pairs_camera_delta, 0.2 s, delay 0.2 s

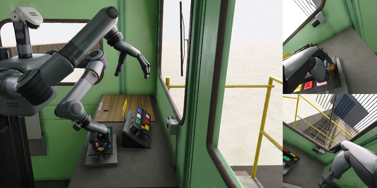R -39 -82 969, -1 95 31, 100 3 -5, 96, tips 17 -13 122, 29 106 123, 6 107 125, -18 107 121. L -176 237 1055, -1 95 32, -93 11 -35, 7, tips 13 -29 122, 25 -62 124, 6 -44 72, -13 -40 64. Base. Camera 639, 1 -95 -31

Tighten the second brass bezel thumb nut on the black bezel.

R: position x=+0 y=+0 z=+1 rotation rx=-0.1 ry=+0.0 rz=+0.0 | L: position x=+2 y=-1 z=+0 rotation rx=-0.5 ry=+42.2 rz=+14.3 grip=-7 thumb thumb_x=+8 thumb_y=-25 thumb_z=-8 index index_x=-2 index_y=+22 index_z=-9 middle middle_x=+0 middle_y=+0 middle_z=-5 ring ring_x=+0 ring_y=+0 ring_z=-5 | base forward=+0 left=+0 turn_left=+0.0
